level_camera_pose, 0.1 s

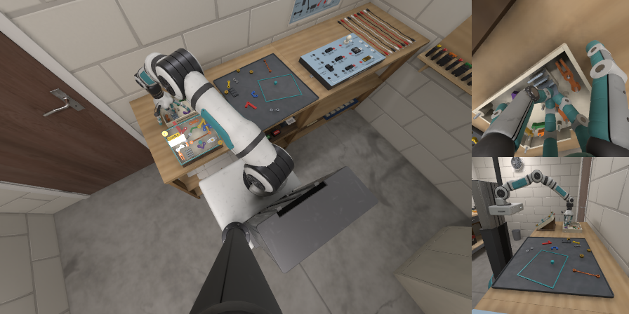R -377 783 587, 11 99 0, -50 5 86, 0, tips 0 -5 145, 89 -29 145, 5 8 148, -6 8 148, -89 -29 145. Base. Camera 824, 0 93 36, 100 0 0
R406696397511599500450505586000t500500500i500500500m500500500r500500500l500500500 B500500500

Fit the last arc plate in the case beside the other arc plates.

R406696397505600499450503587005t499514491m486483486r512484488l500500499
